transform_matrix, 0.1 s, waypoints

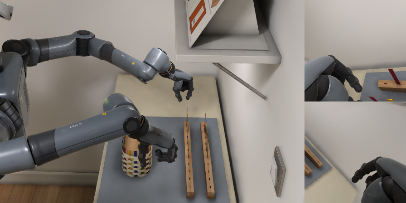R 517 -372 305, 0 0 -100, 100 0 0, 45, tips 17 5 123, 27 88 125, 6 44 74, -13 40 67. L 713 148 175, 6 -4 -100, -90 -44 -4, 5, tips 17 -31 123, 25 -61 125, 6 -44 75, -13 -40 66. Base. Camera 332 -1339 1134, 14 83 -54, 99 -17 0
right matrix: 0.000 1.000 0.001 0.517 1.000 0.000 -0.005 -0.372 -0.005 0.001 -1.000 0.305; gripper: 0.045; thumb: 0.017 0.005 0.123; index: 0.027 0.088 0.125; middle: 0.006 0.044 0.074; ring: -0.013 0.040 0.067
left matrix: 0.441 -0.895 0.065 0.713 -0.896 -0.443 -0.037 0.148 0.062 -0.042 -0.997 0.175; gripper: 0.005; thumb: 0.017 -0.031 0.123; index: 0.025 -0.061 0.125; middle: 0.006 -0.044 0.075; ring: -0.013 -0.040 0.066
base: 0.000 0.000 0.000

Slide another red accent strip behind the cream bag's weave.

right matrix: 0.001 1.000 -0.005 0.517 1.000 -0.002 -0.005 -0.372 -0.005 -0.005 -1.000 0.306; middle: 0.006 0.044 0.075
left matrix: 0.438 -0.896 0.068 0.713 -0.897 -0.441 -0.034 0.148 0.061 -0.046 -0.997 0.176; gripper: 0.007; middle: 0.006 -0.044 0.074
